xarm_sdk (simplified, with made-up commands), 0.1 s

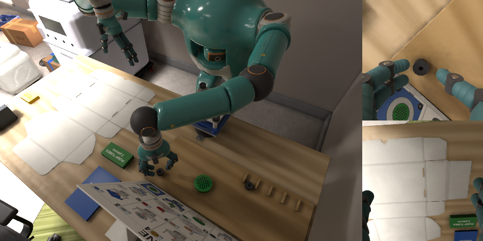R 439 -220 957, 0 0 -100, 0 100 0, 126, tips 0 -75 146, 12 74 147, -12 74 147. L 669 116 779, 0 0 -100, -71 71 0, 35, tips 0 27 145, 12 -25 146, -12 -26 146. Base. Camera 882 392 1406, -51 -40 -77, -55 83 -7
right.set_servo_cartesian([438.6, -220.2, 957.3, 179.8, 0.1, 179.8])
right.set_gripper_position(850)
right.move_thumb(0.0, -74.9, 145.6)
right.move_index(11.5, 73.6, 146.7)
right.move_middle(-11.5, 73.6, 146.7)
left.set_servo_cartesian([668.8, 115.9, 779.3, 179.9, 0.1, -135.1])
left.set_gripper_position(237)
left.move_thumb(0.0, 26.8, 145.1)
left.move_index(11.5, -24.9, 146.3)
left.move_middle(-11.5, -26.1, 146.4)
base.move(0.0, 0.0, 0.0)

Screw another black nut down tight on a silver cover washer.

left.set_servo_cartesian([668.9, 115.8, 768.0, 179.9, 0.1, -135.1])
left.set_gripper_position(242)
left.move_thumb(0.0, 27.1, 145.2)
left.move_index(11.5, -25.5, 146.1)
left.move_middle(-11.5, -26.7, 146.1)
